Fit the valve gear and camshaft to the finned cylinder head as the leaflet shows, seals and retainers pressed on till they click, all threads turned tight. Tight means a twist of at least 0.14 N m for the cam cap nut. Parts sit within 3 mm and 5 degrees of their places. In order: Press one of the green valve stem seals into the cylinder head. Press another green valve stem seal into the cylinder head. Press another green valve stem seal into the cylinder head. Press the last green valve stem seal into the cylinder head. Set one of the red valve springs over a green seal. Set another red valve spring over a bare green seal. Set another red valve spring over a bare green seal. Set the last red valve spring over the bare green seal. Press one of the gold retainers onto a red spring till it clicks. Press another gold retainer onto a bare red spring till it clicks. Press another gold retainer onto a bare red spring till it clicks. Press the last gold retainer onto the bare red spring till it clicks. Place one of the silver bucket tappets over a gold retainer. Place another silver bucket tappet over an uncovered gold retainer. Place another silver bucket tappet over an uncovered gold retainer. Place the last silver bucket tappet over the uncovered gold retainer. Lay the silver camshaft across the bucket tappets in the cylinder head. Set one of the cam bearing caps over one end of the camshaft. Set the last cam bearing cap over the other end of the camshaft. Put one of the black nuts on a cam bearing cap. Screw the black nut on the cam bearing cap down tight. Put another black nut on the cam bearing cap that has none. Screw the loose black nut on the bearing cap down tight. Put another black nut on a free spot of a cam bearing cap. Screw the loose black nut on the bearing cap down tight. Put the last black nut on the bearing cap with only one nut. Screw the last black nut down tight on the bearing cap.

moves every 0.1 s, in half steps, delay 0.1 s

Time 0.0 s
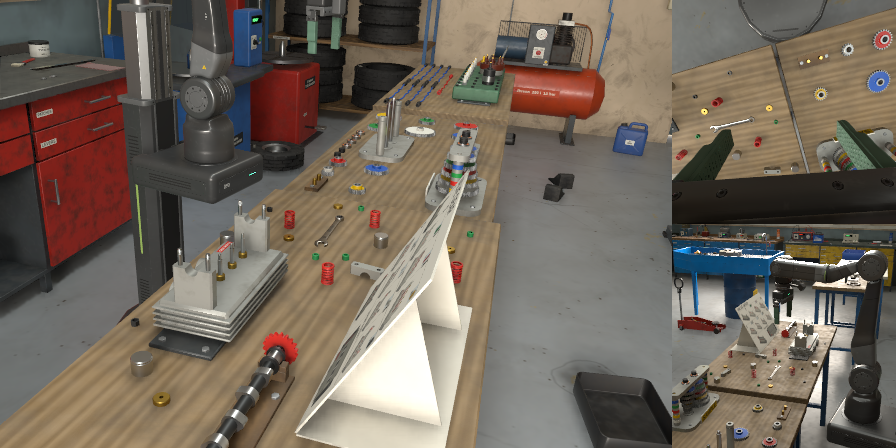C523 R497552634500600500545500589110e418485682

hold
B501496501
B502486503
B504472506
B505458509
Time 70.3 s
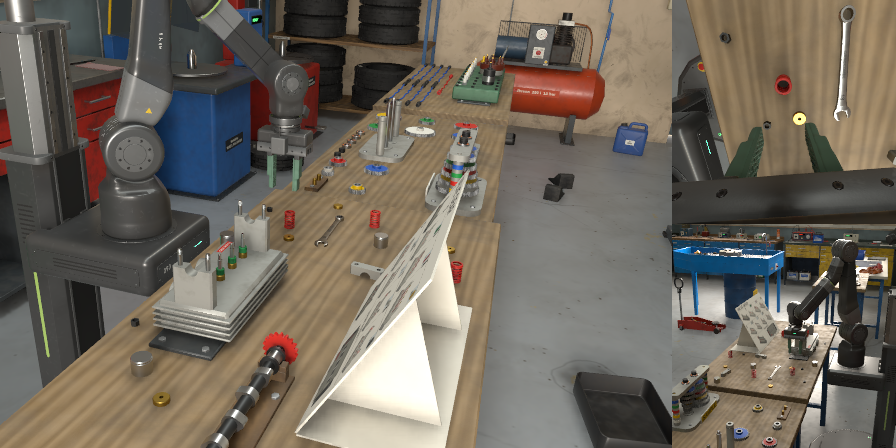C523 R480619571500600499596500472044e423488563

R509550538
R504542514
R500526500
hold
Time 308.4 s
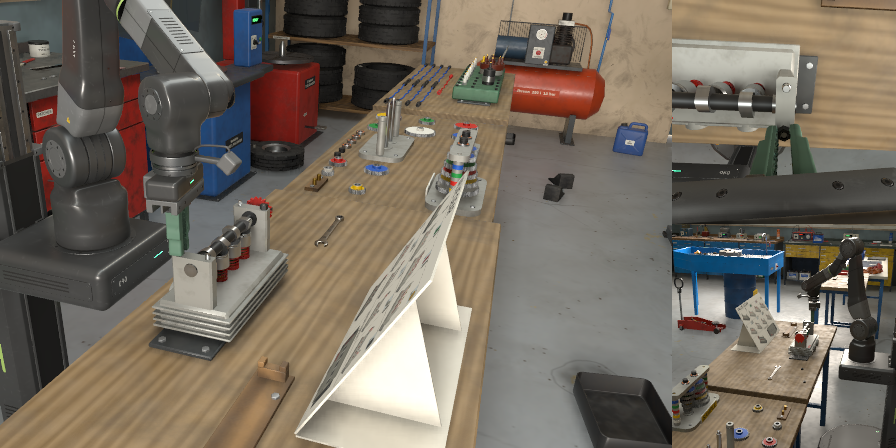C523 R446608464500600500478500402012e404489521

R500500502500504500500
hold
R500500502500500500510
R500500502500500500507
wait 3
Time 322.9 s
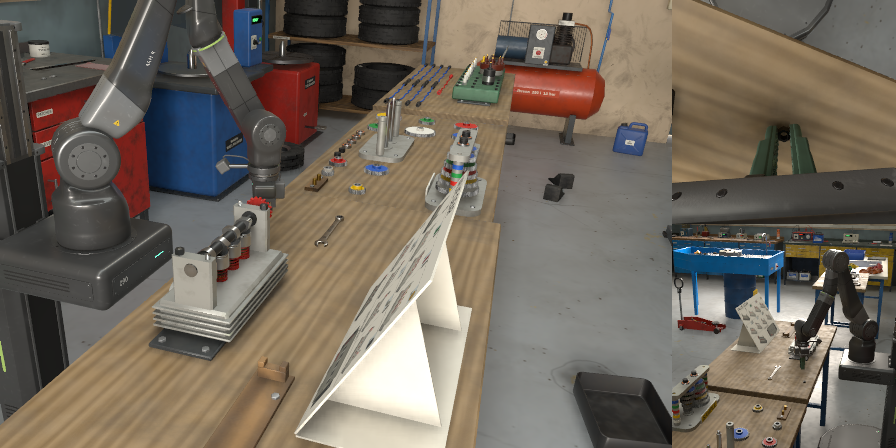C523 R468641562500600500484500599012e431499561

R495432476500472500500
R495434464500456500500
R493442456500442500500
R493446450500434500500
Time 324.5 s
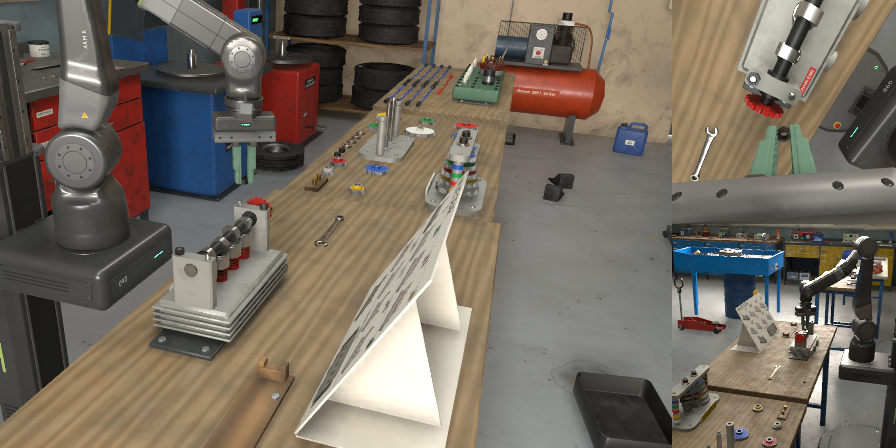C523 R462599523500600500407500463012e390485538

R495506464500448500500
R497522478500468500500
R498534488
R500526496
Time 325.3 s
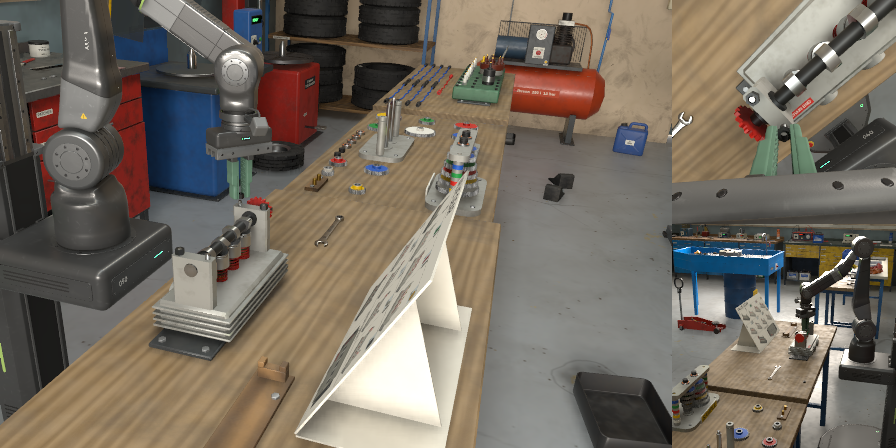C523 R462604518500600500419500441012e394486537

hold
R500500502
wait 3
R500506500
R498512500
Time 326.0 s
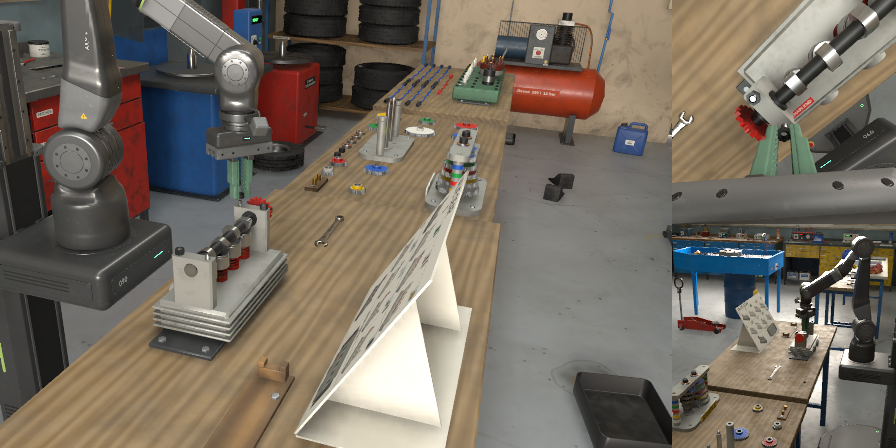C523 R462605518500600500419500441012e395486537

R498514500
R498512500
R500508500
hold
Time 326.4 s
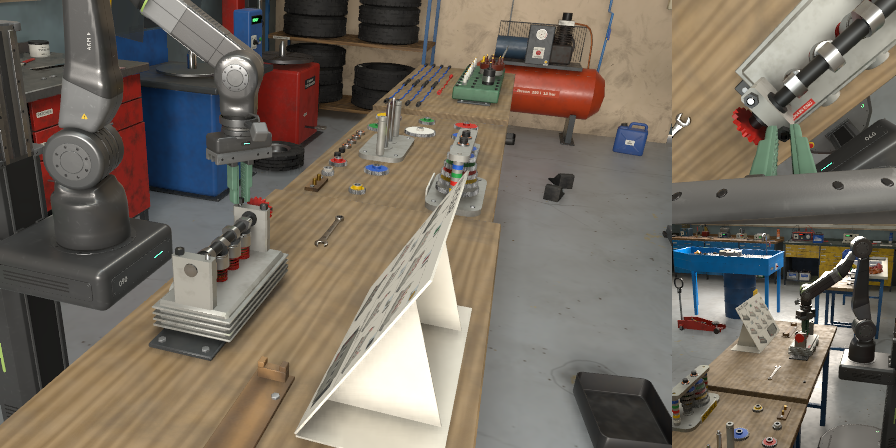C523 R462607518500600499419500441012e396486537

hold
R500504500500546500500
R500502500500592500500
R500502500500612500500
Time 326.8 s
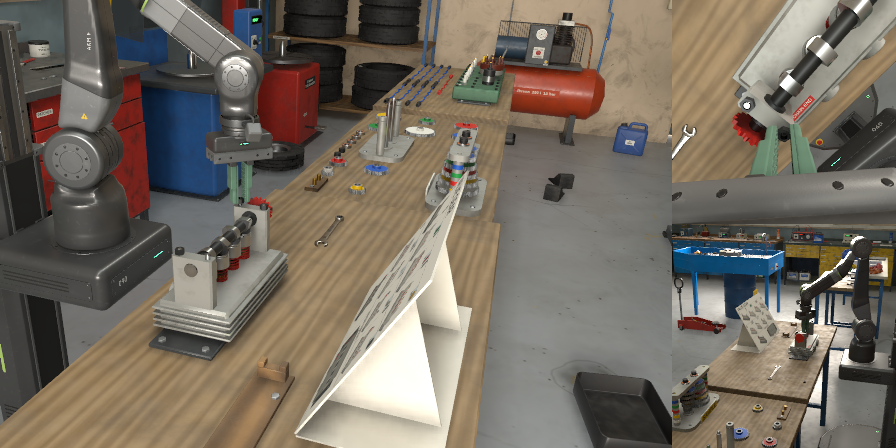C523 R462607518500600499405500470012e396486537

R500502500500612500500
R500502500500612500500
R500502500500614500500
R500502500500614500500
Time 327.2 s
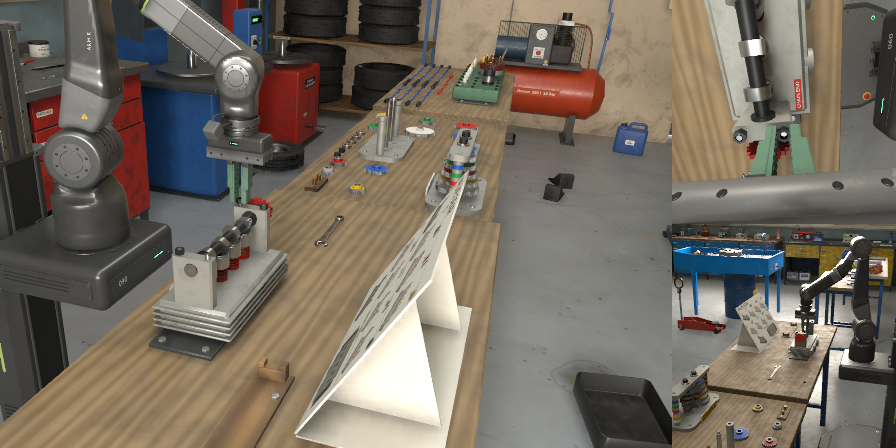C523 R462607518499600500413500549012e397486537

R500502500500614500500
R500502500500614500500
R500502500500614500500
R500502500500614500500
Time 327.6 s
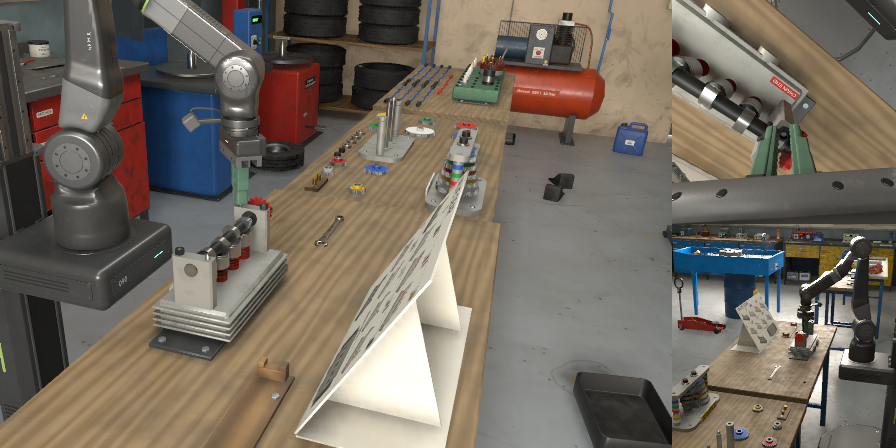C523 R462607518499600500477500597012e397486537

R500502500500614500500
R500502500500614500500
R500502500500614500500
R500502500500614500500
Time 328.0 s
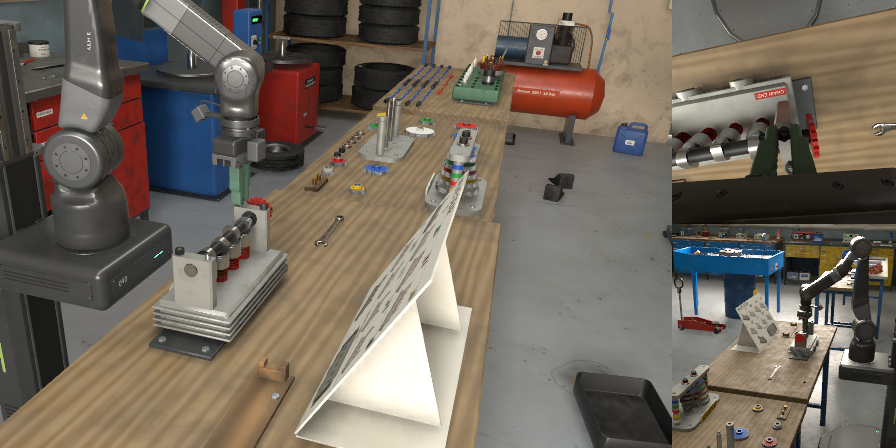C523 R462607518500600500556500583012e397486537

R500502500500614500500
R500502500500614500500
R500502500500612500500
R500502500500612500500
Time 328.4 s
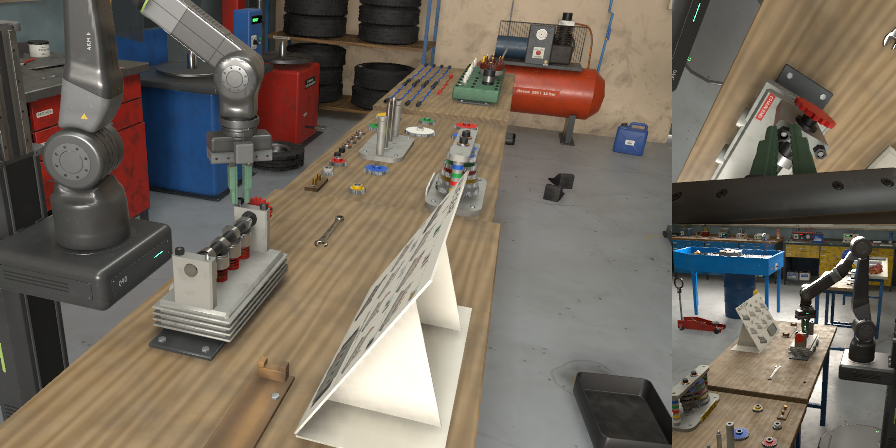C523 R462607518500600500597500525012e397486537

R498502500500614500500
R498502500500614500500
R498502500500614500500
R500502500500614500500
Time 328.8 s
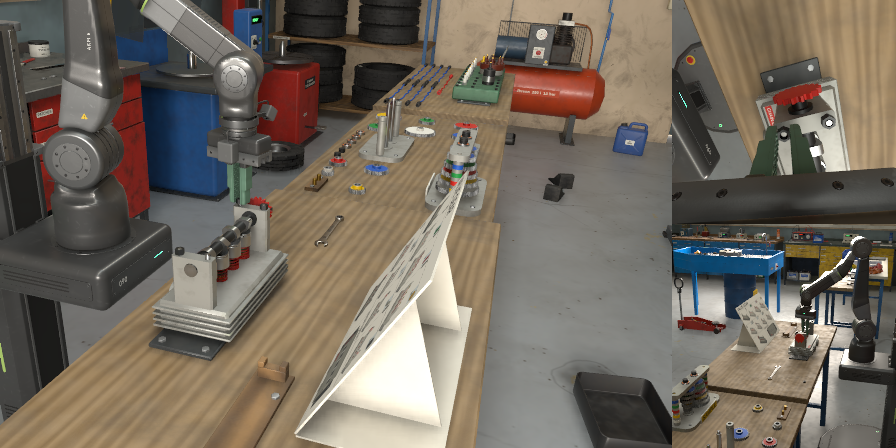C523 R462607518500600500584500446012e396486537

R500502500500606500500
R500502500500568500500
hold
hold
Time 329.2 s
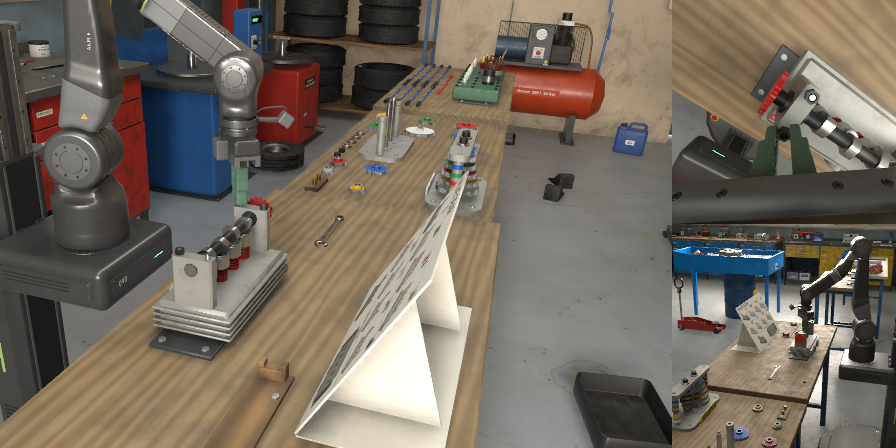C523 R462607518500600500539500408012e396486537

R500502500500502500500
hold
hold
R500502500500500500510
R500502500500500500507
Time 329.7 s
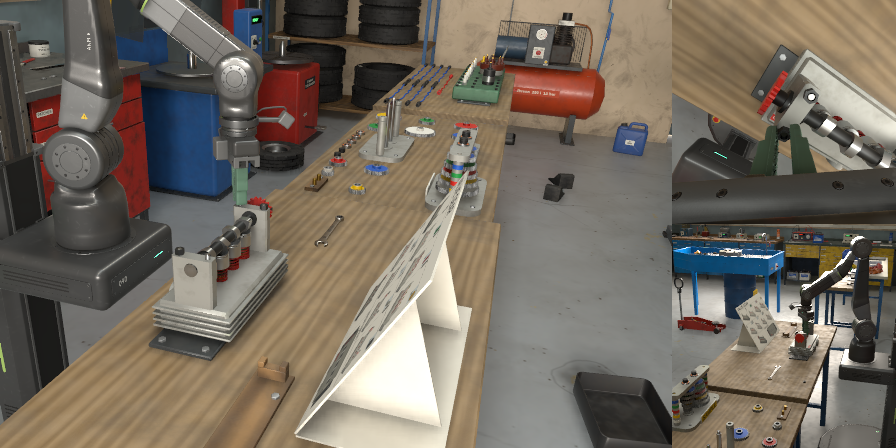C523 R462607518500600500538500407012e396486537

hold
hold
R498500500500490500500
R498498500500450500500
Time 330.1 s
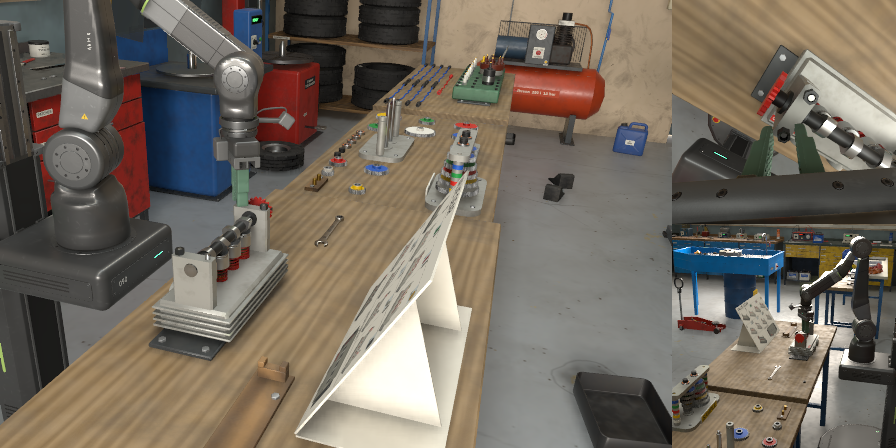C523 R462607518500600500538500408020e397486537

R500496500500408500500
R500496500500386500500
R500498500500382500500
R500500500500382500500
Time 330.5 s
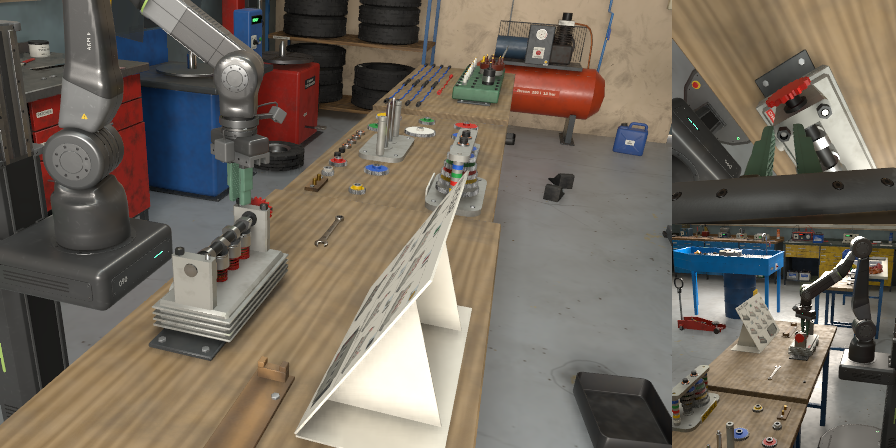C523 R462607518500600500587500451019e396486537

R500500500502382500500
R498500500502380500500
R498500500500380500500
R500500500500382500500
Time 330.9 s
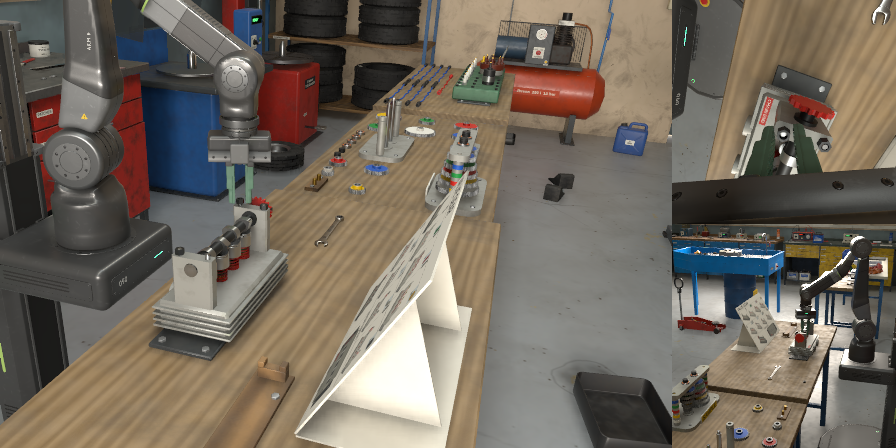C523 R462607518500600501597500525019e397486537

R500500500500382500500
R500500500500380500500
R498498500500380500500
R498498500500382500500
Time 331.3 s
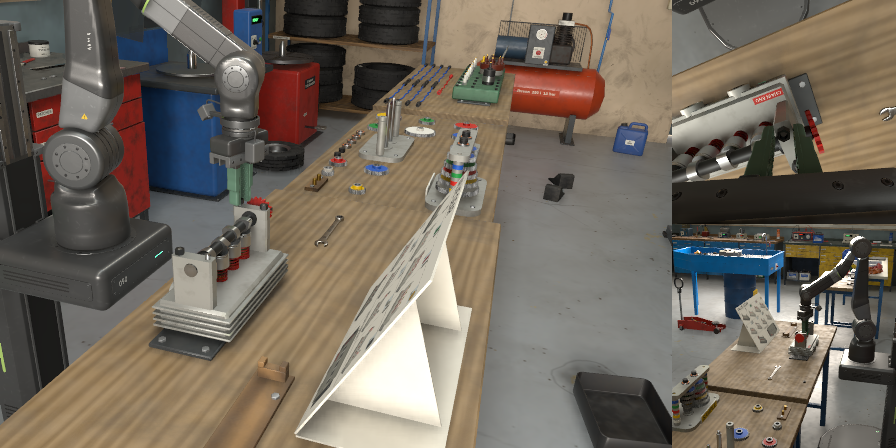C523 R462607518499600501533500594019e397486537

R500500500500382500500
R500500500500380500500
R500500500500380500500
R498500500500382500500
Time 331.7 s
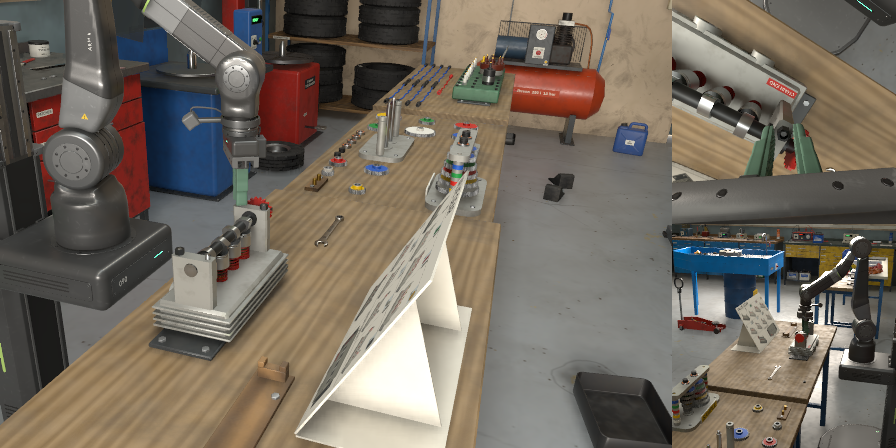C523 R462607518499600500459499591019e397486537

R498500500500382500500
R498498500500382500500
R500498500500380500500
R500500500500380500500
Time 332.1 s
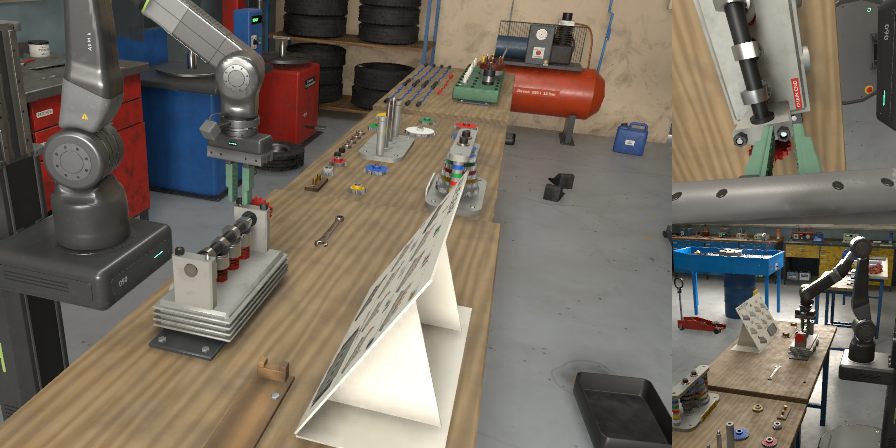C523 R462607518499600499404499527019e397486537

R500500500500382500500
R498500500500382500500
R500500500500388500481
R500500500500428500500
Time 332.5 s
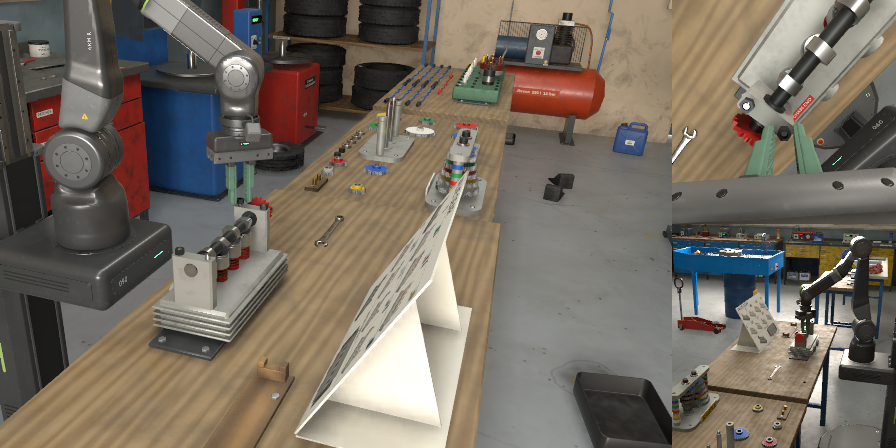C523 R462607518500600499424499436019e396486537

hold
hold
hold
hold
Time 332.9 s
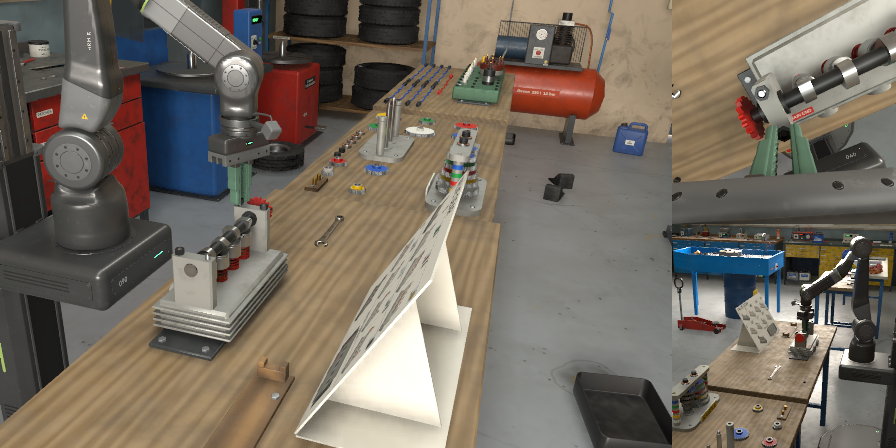C523 R462607518500600499439499421012e396486537

R500500500500508500500
R500500500500548500500
R500500500500592500500
R500500500500614500500
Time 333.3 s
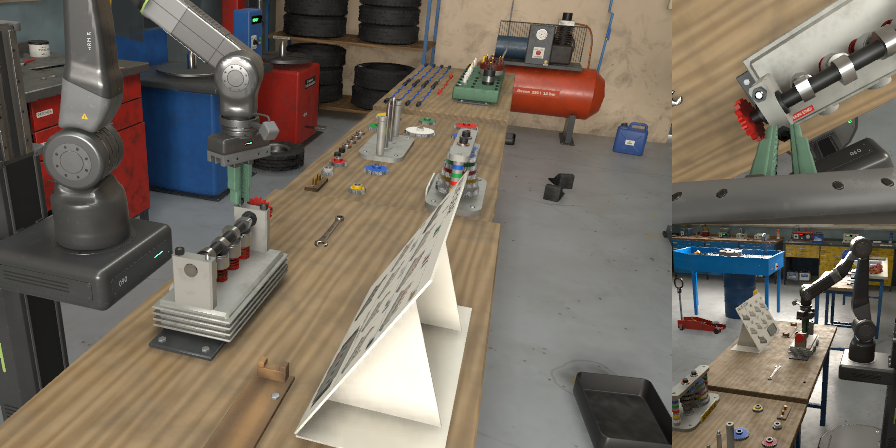C523 R462607518500600499428499430012e396486537

R500500500500618498500
R500500500500620498500
R500500500500620500500
R500500500500620500500
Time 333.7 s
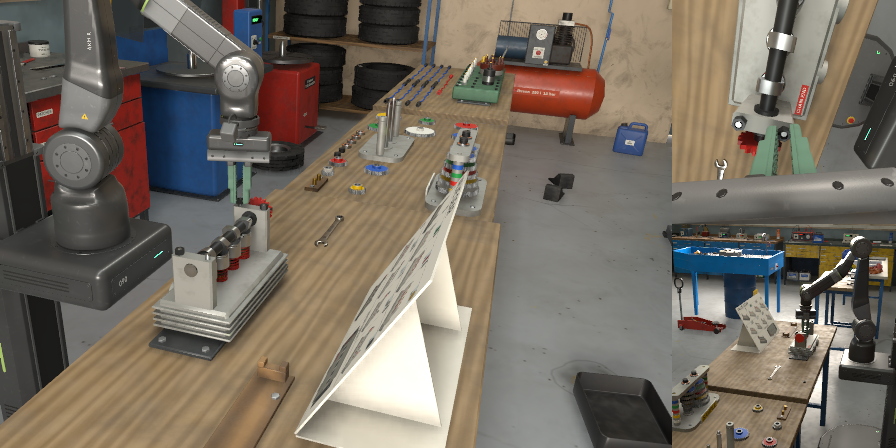C523 R462607518500600499400500508012e397486537

R500500500500618500500
R500500500500618500500
R500500500500620500500
R500500500500620500500
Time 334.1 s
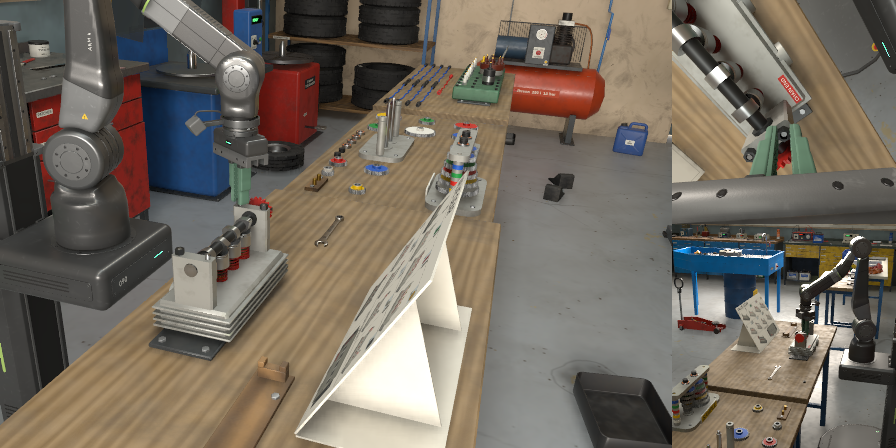C523 R462607518499600500442500582012e397486537

R500500500500620500500
R500500500500620500500
R500500500500618500500
R500500500500618500500
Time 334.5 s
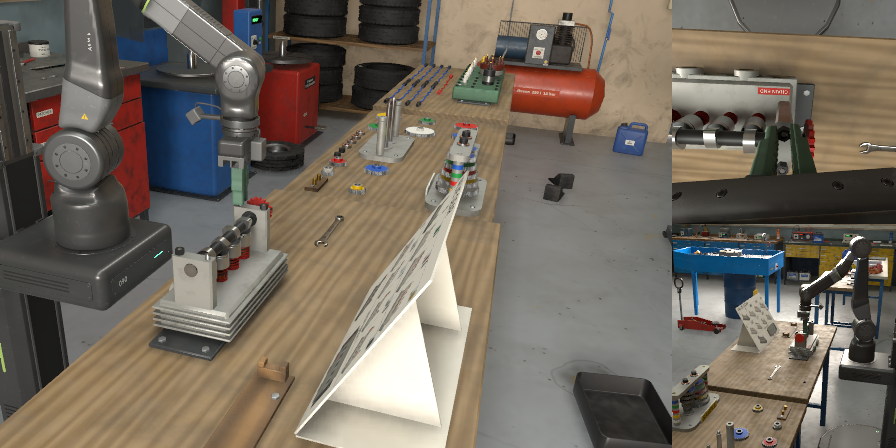C523 R462607518499600500526500597012e397486537

R500500500500620500500
R500500500500620500500
R500500500500620500500
R500500500500620500500
